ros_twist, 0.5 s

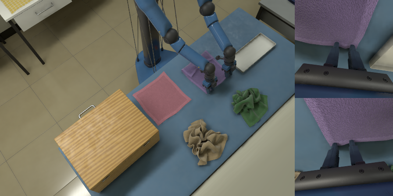R 653 -97 838, 25 0 -97, 1 100 0, 29. L 654 90 838, 25 0 -97, 0 100 0, 26. Base. Camera 1049 -875 2425, -37 23 -90, 65 76 -7

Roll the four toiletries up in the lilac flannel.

right_twist: {linear: {x: 0.000, y: 0.011, z: 0.001}, angular: {x: 0.00, y: 0.00, z: 0.00}}
right_gripper: {position: 0.019}
left_twist: {linear: {x: 0.000, y: -0.010, z: 0.000}, angular: {x: 0.00, y: 0.00, z: 0.00}}
left_gripper: {position: 0.017}
cmd_vel: {linear: {x: 0.000, y: 0.000}, angular: {z: 0.000}}
